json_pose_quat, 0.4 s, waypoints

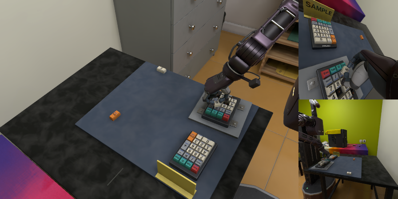R 293 -184 84, -11 -7 -99, 81 57 -13, 8, tips 14 23 90, 15 50 92, 6 37 57, -8 34 51, -18 33 47. Base. Camera 152 353 665, 43 -54 -72, -82 -56 -6
{"arm": {"position": [0.293, -0.184, 0.084], "rotation": [0.033, -0.458, -0.887, 0.058], "gripper": 0.008, "thumb": [0.014, 0.023, 0.090], "index": [0.015, 0.050, 0.092], "middle": [0.006, 0.037, 0.057], "ring": [-0.008, 0.034, 0.051], "little": [-0.018, 0.033, 0.047]}, "base": [0.000, 0.000, 0.000]}

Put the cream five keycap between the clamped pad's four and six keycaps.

{"arm": {"position": [0.273, -0.220, 0.078], "rotation": [0.017, -0.644, -0.765, 0.014], "gripper": 0.004, "thumb": [0.014, 0.025, 0.089], "index": [0.016, 0.047, 0.090], "ring": [-0.009, 0.035, 0.051], "little": [-0.017, 0.033, 0.048]}}
